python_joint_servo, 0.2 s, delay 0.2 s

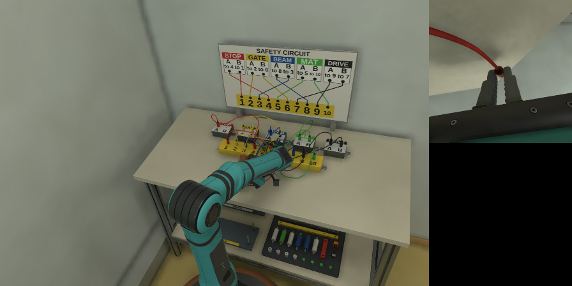R joints 12 -8 130 41 90 -134, 448 67 39, -26 72 -64, -94 -34 0, 13. Base. Camera -440 -353 1150, 66 38 -66, 39 -91 -14
arm.servo_j([0.209, -0.139, 2.265, 0.709, 1.572, -2.334])
arm.gripper.move(0.013)
base.move(0.000, 0.000, 0.000)

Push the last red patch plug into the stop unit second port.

arm.servo_j([0.206, -0.188, 2.178, 0.716, 1.676, -2.242])
arm.gripper.move(0.000)
